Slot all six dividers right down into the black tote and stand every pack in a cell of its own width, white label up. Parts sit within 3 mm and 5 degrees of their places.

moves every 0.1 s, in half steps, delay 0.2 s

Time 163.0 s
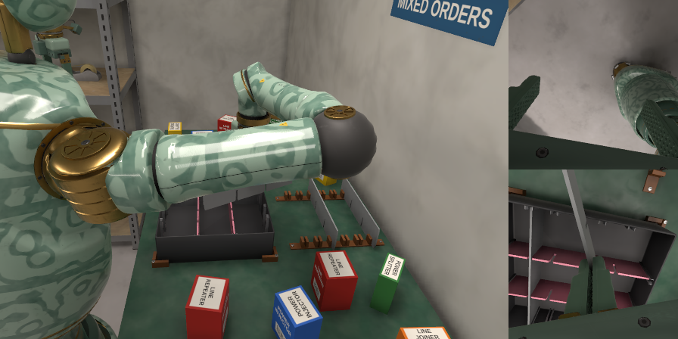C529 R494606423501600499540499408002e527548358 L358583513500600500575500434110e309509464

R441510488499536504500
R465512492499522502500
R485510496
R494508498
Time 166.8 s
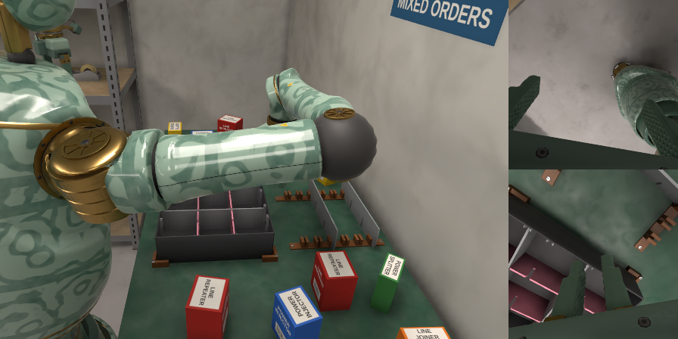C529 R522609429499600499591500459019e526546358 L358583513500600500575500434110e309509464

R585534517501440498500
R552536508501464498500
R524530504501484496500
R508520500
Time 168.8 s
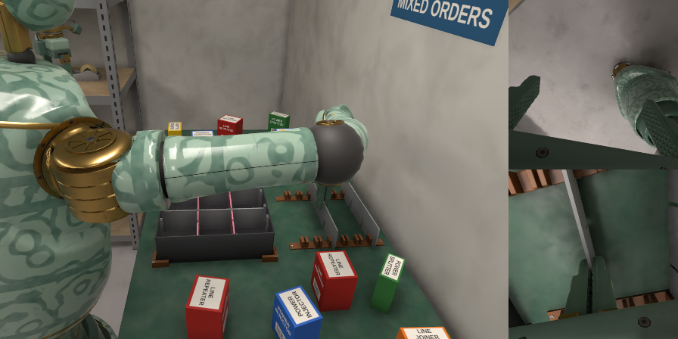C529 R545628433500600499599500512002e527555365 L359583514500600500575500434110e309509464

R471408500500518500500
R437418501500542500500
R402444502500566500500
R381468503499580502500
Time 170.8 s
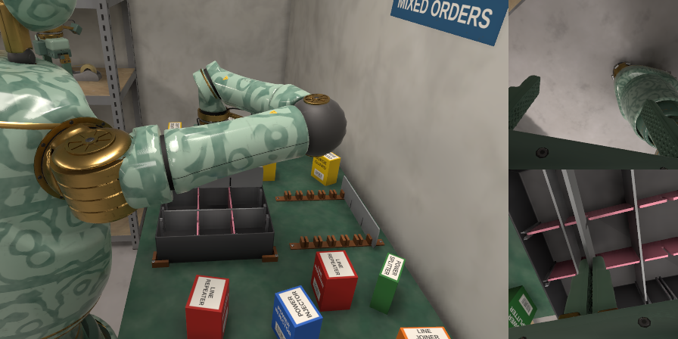C529 R478609436500600499512499401002e523551379 L358583513500600500575500434110e309509464

R500526500
R500532500
R500544500
R498552499
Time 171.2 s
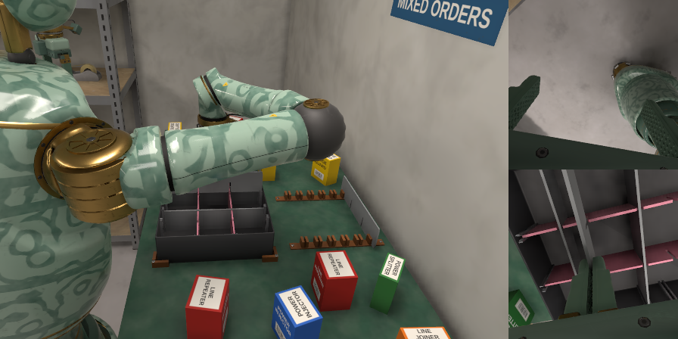C529 R478615436500600499512499401002e523554380 L358583513500600500575500434110e309509464

R500552500
R500544500
R501532498
R501518498
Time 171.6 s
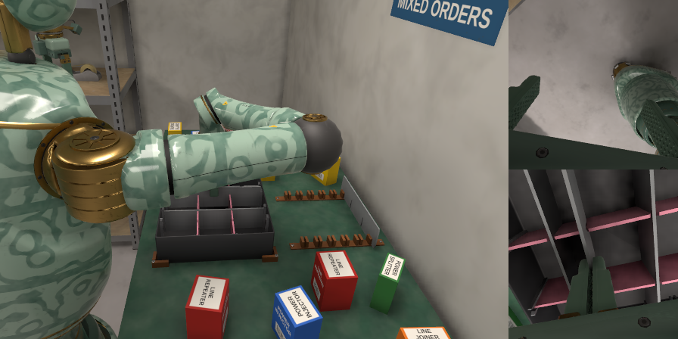C529 R478626436500600499512499401002e523561380 L359583513500600500575500434110e309509464

R498508499
R498502499
hold
hold
R500500500
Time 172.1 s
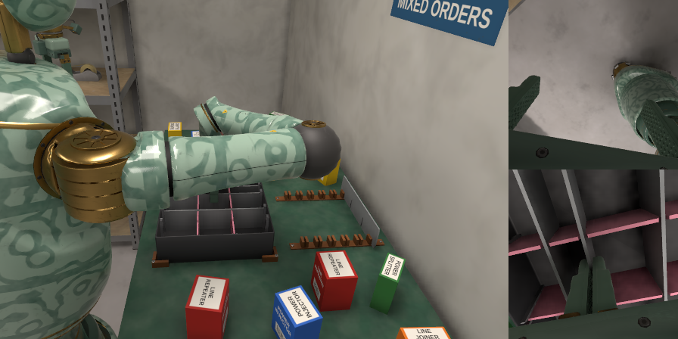C529 R478628436500600499512499401002e523562380 L358583513500600500575500434110e309509464

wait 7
R500500500500500500517
hold
hold
hold
R499494498
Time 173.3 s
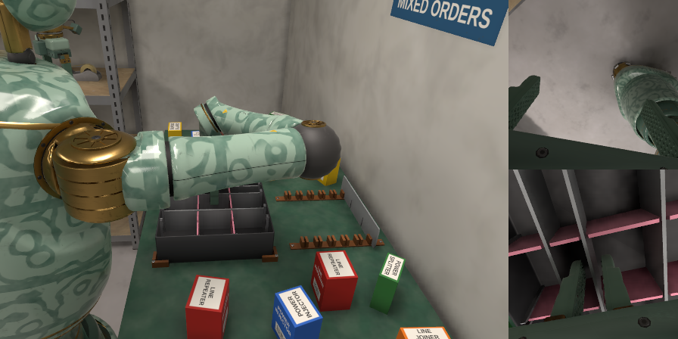C529 R478628436500600499512499401019e523562381 L358583514500600500575500434110e309509464

R499478498
R500456500
R506424502500498500500
R521406500500490500500
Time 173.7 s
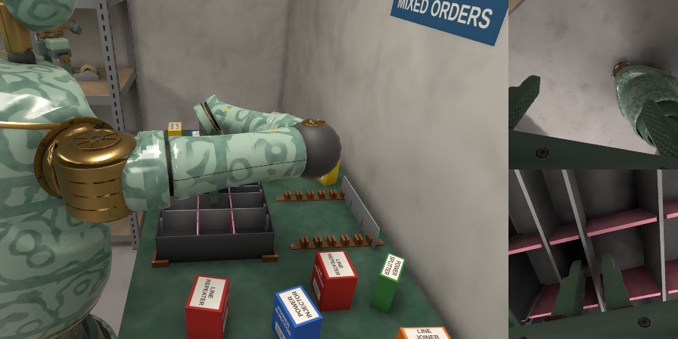C529 R478625436500600499512499401019e523559380 L359583514500600500575500434110e309509464

R561430498500468500500
R602464499500448500500
R624488501500440500500
R624496501500438500500
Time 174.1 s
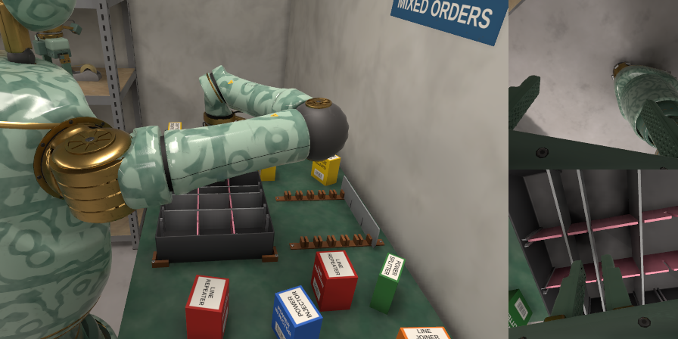C529 R487610436500600500528500404019e525550372 L358583514500600500575499434110e309509464

R624498501501438498500
R625500499501438498500
R629500500501436498500
R627502500501436498500
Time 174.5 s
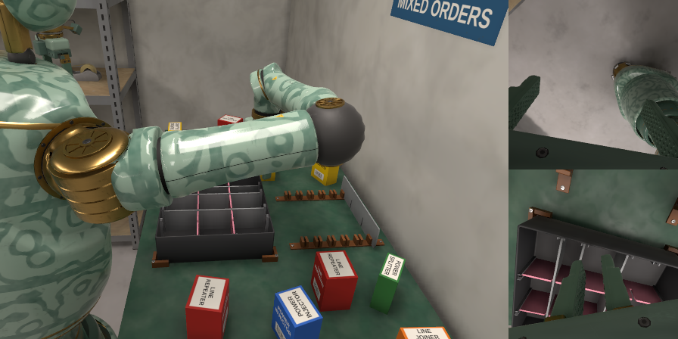C529 R514609436499600499567500426019e526547365 L358583513500600500575499434110e309509464

R627502500501436498500
R627502500499438498500
R624506501499438498500
R620514502501440498500
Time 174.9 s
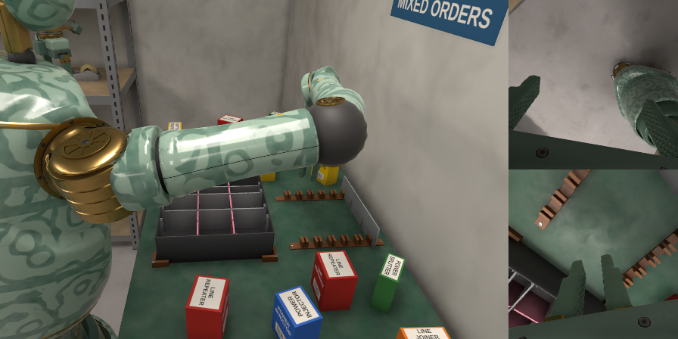C529 R541609436499600499594501465019e525547367 L358583513500600500575500434110e309509464

R603528501501448496500
R577536500501462496500
R546534500501478498500
R519528499499490498500
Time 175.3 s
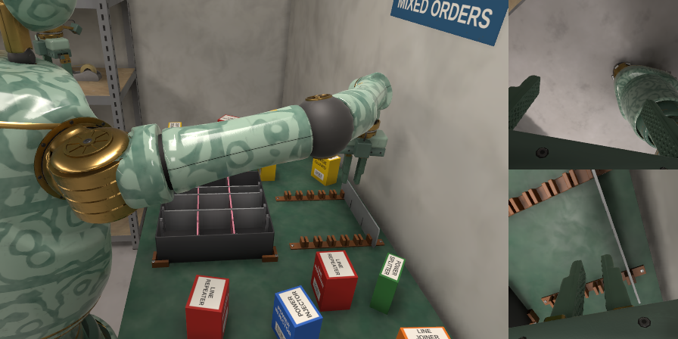C529 R564613436499600499600501504019e523552379 L359583514500600500575500434110e309509464

R504516501
hold
R500500500
hold
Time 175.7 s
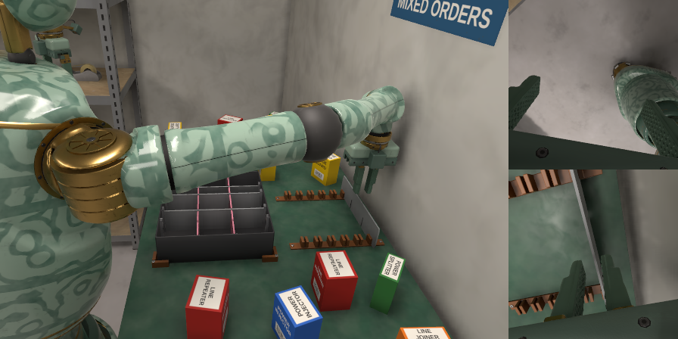C529 R568618436500600499599501511019e522555382 L359583513500600500575500434110e309509464

hold
hold
R501500498
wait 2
R499502498
R498510499
R498522499502500501500
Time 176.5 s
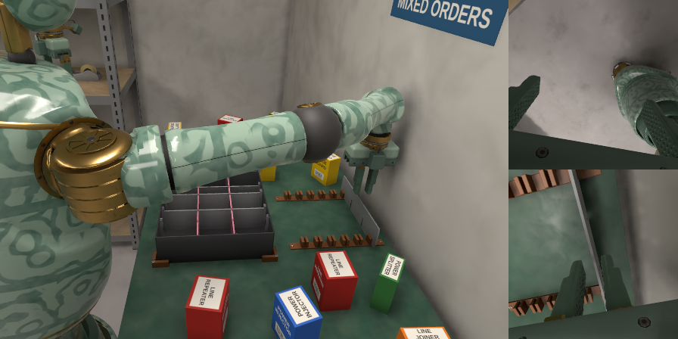C529 R569618436500600499599500511019e522555381 L359583513500600500575500434110e309509464

R500536500
R501544498
R498536499
R500520500500500500481
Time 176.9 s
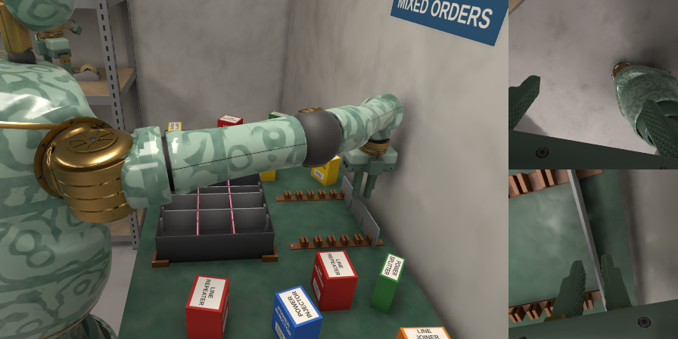C529 R569624436500600499599500511019e522559382 L359583513500600500575500434110e309509464

R500508500
hold
hold
R500498500
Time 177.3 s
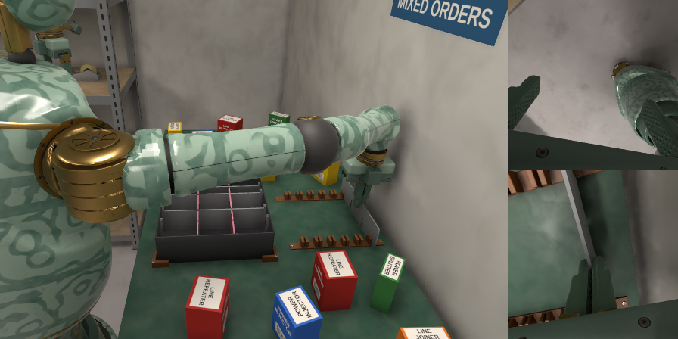C529 R569628436500600499599501511002e522560382 L358583513500600500575500434110e309509464

R498482499
R498460499
R491428495500504500500
R475408491500512500500
R443418480500528500500
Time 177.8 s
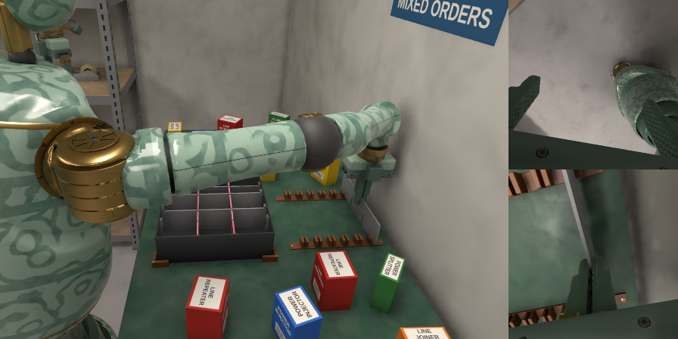C529 R568623436500600499599500511002e523556380 L359583514500600500575500434110e309509464

R413444470499544502500
R394468465499554502500
R385484464499558502500
R382494463499560502500
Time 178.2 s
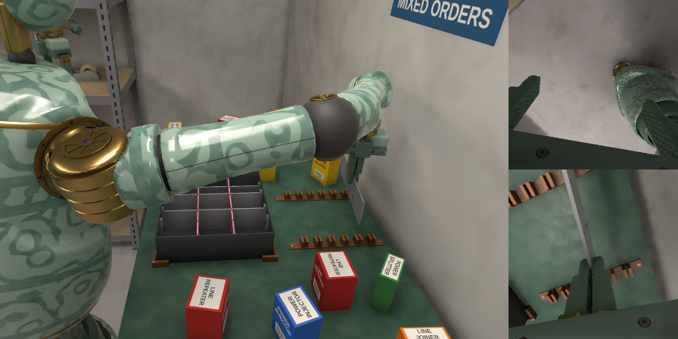C529 R555607432500600500599500486002e526546363 L358583513500600499575500434110e309509464

R382498463499562502500
R380500463499562502500
R380500463499562504500
R382500463499562504500
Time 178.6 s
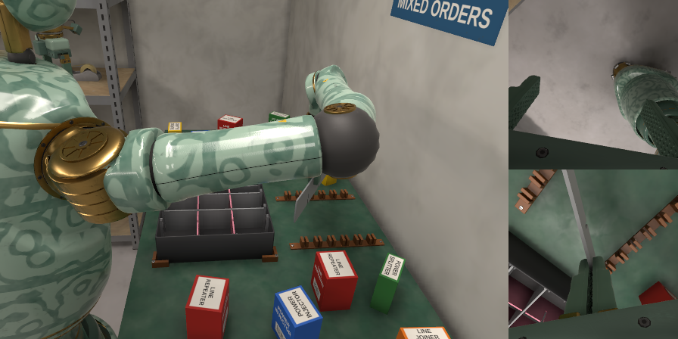C529 R530606424501600500583499445002e526546351 L358583513500600499575500434110e309509464

R380502463499562502500e501506488
R382502463499560502500e500502500
R383502464499560504500
R399504468499552502500
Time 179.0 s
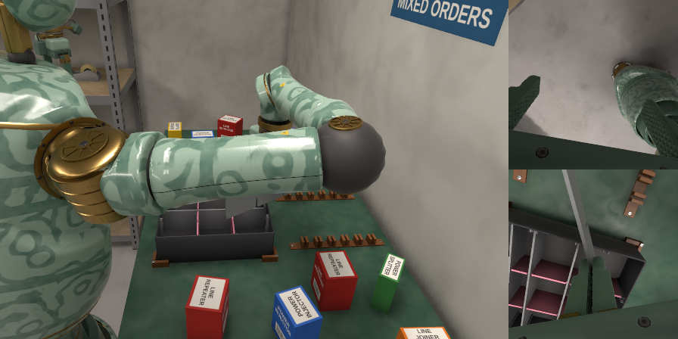C529 R504606416501600500551499414002e527547348 L358583513500600500575500434110e309509464

R416510473499542502500
R442510484499530502500
R463510490499518502500
R481510495499508502500
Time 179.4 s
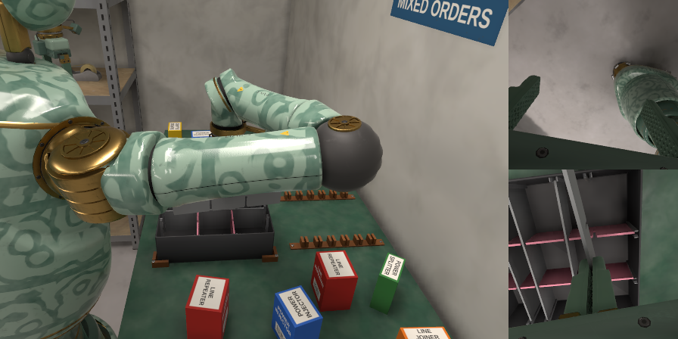C529 R485607410501600500518500402002e527549352 L358583514500600499575500434110e309509464

R494510498
hold
hold
hold
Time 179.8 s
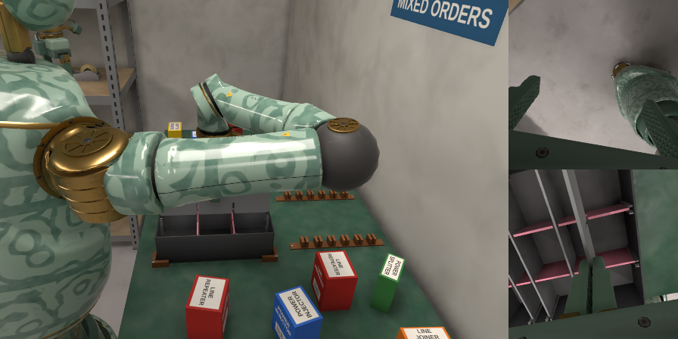C529 R481609409500600499512499401002e527550354 L358583513500600500575500434110e309509464

R498506499
R498514501
R498526501
R498534499
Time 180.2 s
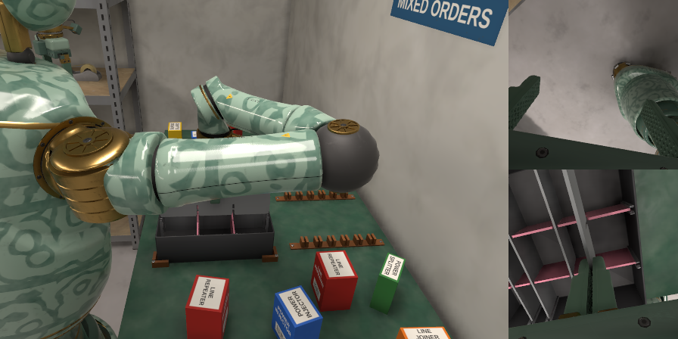C529 R481611410500600499512500401002e527551354 L358583513500600500575500434110e309509464

R501544498
R501552498
R500552500
R498544499
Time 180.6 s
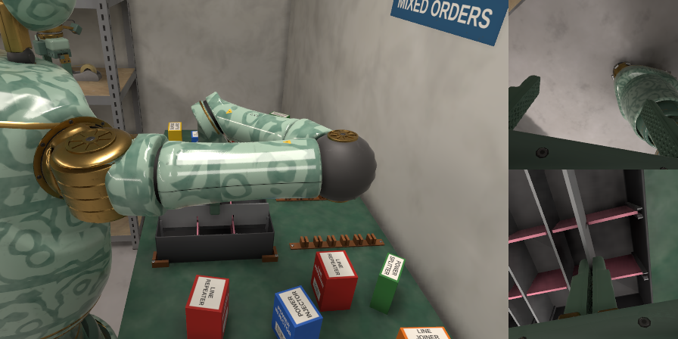C529 R481620409500600499512499401002e528557355 L358583513500600500575500434110e309509464

R498530499e501510504
R501518498
R500508500
hold
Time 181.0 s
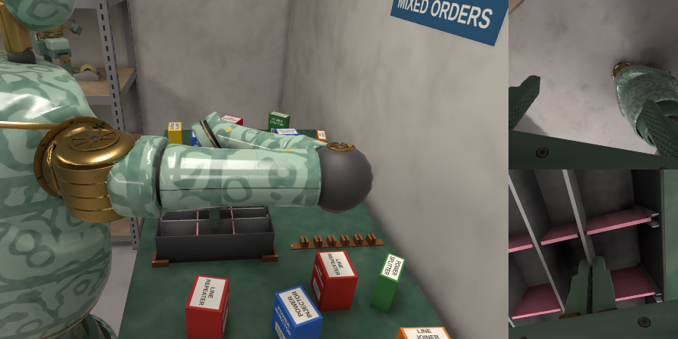C529 R481627409500600499512499401002e528560356 L358583513500600500575500434110e309509464

hold
R501500498
R501500498500500500517
hold
hold
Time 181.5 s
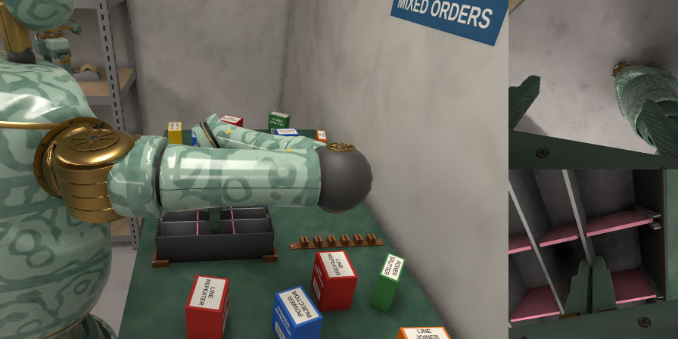C529 R481628409500600500512500401013e528560356 L358583514500600500575500434110e309509464

hold
R500496500
R500482500
R500462500
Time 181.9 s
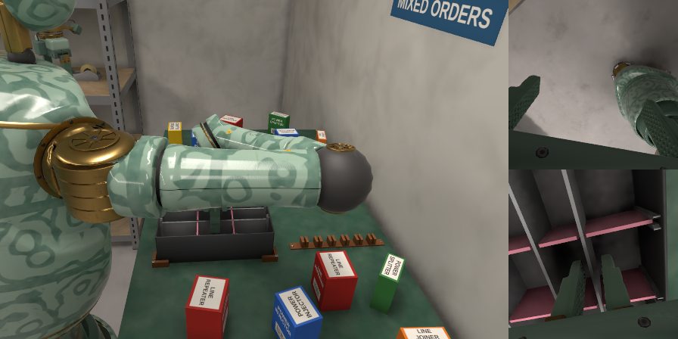C529 R481628409500600499512499401019e528560356 L358583513500600500575500434110e309509464

R498430499
R504408493500504500508
R533426470500522500500
R564460441500542500516
